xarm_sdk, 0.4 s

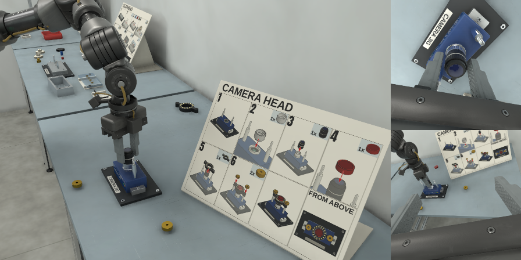R 513 -339 1173, 59 75 -30, 77 -64 -6, 110. L 590 106 908, 0 0 -100, 49 87 0, 38. Camera 889 -715 1414, -13 88 -45, 99 15 0
right.set_servo_cartesian([512.7, -338.9, 1173.1, -168.2, -72.0, 39.2])
right.set_gripper_position(850)
left.set_servo_cartesian([589.9, 106.1, 907.6, 179.9, -0.1, 150.5])
left.set_gripper_position(292)

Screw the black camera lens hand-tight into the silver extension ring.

right.set_servo_cartesian([512.5, -339.2, 1173.0, -168.3, -72.0, 39.2])
left.set_servo_cartesian([590.1, 106.7, 907.6, 179.9, -0.1, 141.9])
left.set_gripper_position(0)
